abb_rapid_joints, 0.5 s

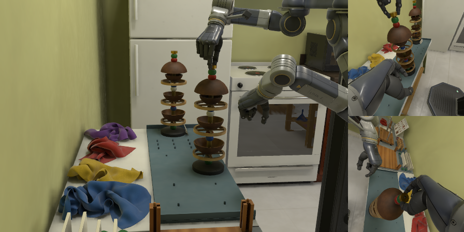R joints 22 97 -81 94 86 -64 19, 470 55 402, -1 0 -100, 56 83 0, 12, tips 14 28 124, 15 65 125, 6 44 70, -9 40 61, -21 40 56. L joints 85 38 -72 108 81 -96 -22, 354 217 253, -30 -30 -91, -72 70 0, 19, tips 15 -23 125, 16 -71 125, 6 -43 74, -10 -40 66, -22 -39 60. Torso joints 734. Base. Camera 747 1347 601, -11 -95 -28, -99 11 1
T_ROB_R: MoveAbsJ [21.5,96.8,-80.6,93.8,86.0,-63.7,19.4], vmax, fine, tool0;
T_ROB_R: g_MoveTo 11.7;
T_ROB_R: Set_thumb [13.8,27.6,123.7];
T_ROB_R: Set_index [15.4,64.9,125.5];
T_ROB_R: Set_middle [6.0,43.9,70.0];
T_ROB_R: Set_ring [-9.4,40.2,61.2];
T_ROB_R: Set_little [-20.7,39.8,55.6];
T_ROB_L: MoveAbsJ [85.3,37.8,-71.8,108.1,81.4,-96.4,-22.1], vmax, fine, tool0;
T_ROB_L: g_MoveTo 19.4;
T_ROB_L: Set_thumb [14.8,-22.7,124.8];
T_ROB_L: Set_index [15.5,-71.2,125.5];
T_ROB_L: Set_middle [6.4,-43.1,73.8];
T_ROB_L: Set_ring [-9.7,-40.2,66.0];
T_ROB_L: Set_little [-21.6,-38.9,59.6];
Set_torso [734.0];
Set_base [0.0,0.0,0.0];

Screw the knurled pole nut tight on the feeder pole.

T_ROB_R: MoveAbsJ [20.8,96.3,-79.8,95.8,80.1,-66.2,28.8], vmax, fine, tool0;
T_ROB_R: g_MoveTo 17.6;
T_ROB_R: Set_thumb [13.8,23.1,123.8];
T_ROB_R: Set_index [16.1,68.9,125.8];
T_ROB_R: Set_middle [6.0,43.9,71.7];
T_ROB_R: Set_ring [-9.4,40.2,62.7];
T_ROB_R: Set_little [-20.7,38.8,56.2];
T_ROB_L: MoveAbsJ [85.3,37.7,-71.8,108.1,81.4,-96.3,-22.2], vmax, fine, tool0;
T_ROB_L: g_MoveTo 19.3;
T_ROB_L: Set_thumb [14.7,-22.8,124.8];
T_ROB_L: Set_index [15.5,-71.0,125.4];
T_ROB_L: Set_middle [6.3,-43.1,73.7];
T_ROB_L: Set_ring [-9.8,-40.2,66.0];
T_ROB_L: Set_little [-21.5,-38.8,59.7];
